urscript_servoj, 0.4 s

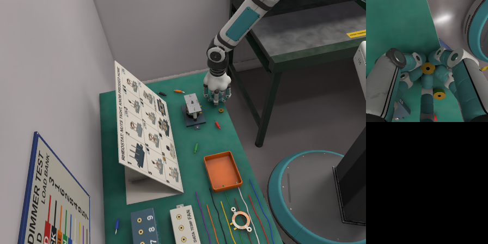R joints 9 55 93 0 31 -137, 614 -89 15, 1 0 -100, -62 78 -1, 18, tips 0 -16 147, 17 -6 147, 10 14 146, -10 13 147, -14 -3 147. Torso joints 753. Camera 555 717 884, 16 -60 -78, -98 -17 -7
servoj([0.1584, 0.9610, 1.6257, -0.0059, 0.5475, -2.3970])
rq_move(226)
set_thumb([0.000, -0.016, 0.147])
set_index([0.017, -0.006, 0.147])
set_middle([0.010, 0.014, 0.146])
set_ring([-0.010, 0.013, 0.147])
set_little([-0.014, -0.003, 0.147])
set_torso([0.753])

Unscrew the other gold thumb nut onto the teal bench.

servoj([0.1584, 0.9631, 1.6249, -0.0060, 0.5471, -2.3963])
rq_move(213)
set_thumb([0.000, -0.022, 0.147])
set_index([0.022, -0.007, 0.147])
set_middle([0.014, 0.018, 0.146])
set_ring([-0.013, 0.019, 0.147])
set_little([-0.021, -0.007, 0.147])
